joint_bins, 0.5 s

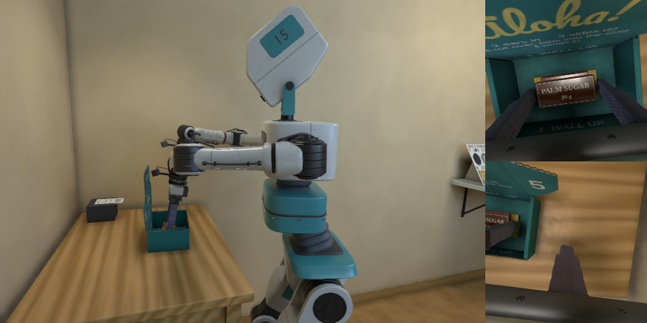R joints 83 56 -77 103 -98 90 -148, 504 -275 141, 17 4 -98, 25 -97 0, 0. L joints 87 -6 -99 70 80 -82 93, 485 -85 51, 17 5 -98, 25 -97 0, 112. Torso joints 347. Base. Camera 211 947 468, 0 -99 -16, -100 -1 2

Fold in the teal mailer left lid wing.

128 128 128 128 128 128 128 0 146 130 146 133 139 107 126 223 128 128 128 128
